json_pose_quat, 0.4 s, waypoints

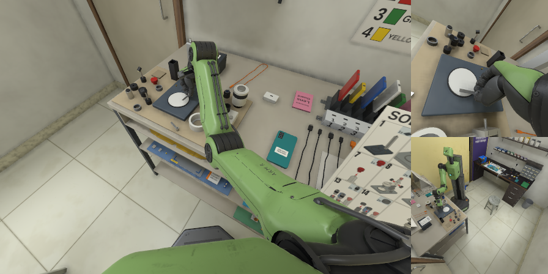R 675 1 69, -3 -5 -100, 88 47 -5, 4, tips 15 37 124, 23 56 125, 6 55 125, -10 43 56. Base. Camera 122 -8 524, 57 -6 -82, -11 -99 0
{"arm": {"position": [0.675, 0.001, 0.069], "rotation": [0.001, -0.514, -0.857, 0.029], "gripper": 0.004, "thumb": [0.015, 0.037, 0.124], "index": [0.023, 0.056, 0.125], "middle": [0.006, 0.055, 0.125], "ring": [-0.010, 0.043, 0.056]}, "base": [0.000, 0.000, 0.000]}

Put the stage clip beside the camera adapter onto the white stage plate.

{"arm": {"position": [0.708, 0.018, 0.072], "rotation": [0.001, -0.514, -0.858, 0.028], "gripper": 0.000, "thumb": [0.015, 0.046, 0.121], "index": [0.022, 0.050, 0.123], "middle": [0.005, 0.051, 0.122], "ring": [-0.010, 0.042, 0.055]}, "base": [0.000, 0.000, -0.001]}
